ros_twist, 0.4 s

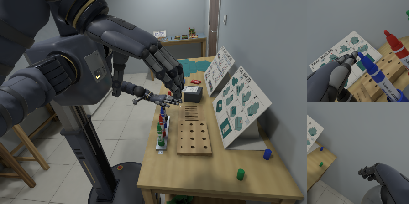R 408 -381 519, 0 0 -100, 100 0 0, 96, tips 15 -12 123, 21 106 124, 4 106 125, -13 107 122, -28 104 102. L 393 149 88, 52 -19 -83, -78 29 -55, 29, tips 56 -104 74, 27 -144 97, 5 -153 102, -17 -145 98, -40 -123 85. Base. Camera 475 -653 657, -17 84 -52, 98 12 -13

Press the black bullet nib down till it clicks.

right_twist: {linear: {x: 0.000, y: 0.000, z: 0.000}, angular: {x: 0.00, y: 0.00, z: 0.00}}
right_gripper: {position: 0.096}
right_thumb: {thumb_x: 0.000, thumb_y: 0.000, thumb_z: 0.000}
right_index: {index_x: 0.000, index_y: 0.000, index_z: 0.000}
right_middle: {middle_x: 0.000, middle_y: 0.000, middle_z: 0.000}
right_ring: {ring_x: 0.000, ring_y: 0.000, ring_z: 0.000}
right_little: {little_x: 0.000, little_y: 0.000, little_z: 0.000}
left_twist: {linear: {x: 0.000, y: 0.000, z: 0.046}, angular: {x: 0.00, y: 0.00, z: 0.00}}
left_gripper: {position: 0.029}
left_thumb: {thumb_x: 0.000, thumb_y: 0.000, thumb_z: 0.000}
left_index: {index_x: 0.000, index_y: 0.000, index_z: 0.000}
left_middle: {middle_x: 0.000, middle_y: 0.000, middle_z: 0.000}
left_ring: {ring_x: 0.000, ring_y: 0.000, ring_z: 0.000}
left_little: {little_x: 0.000, little_y: 0.000, little_z: 0.000}
cmd_vel: {linear: {x: 0.000, y: 0.000}, angular: {z: 0.000}}
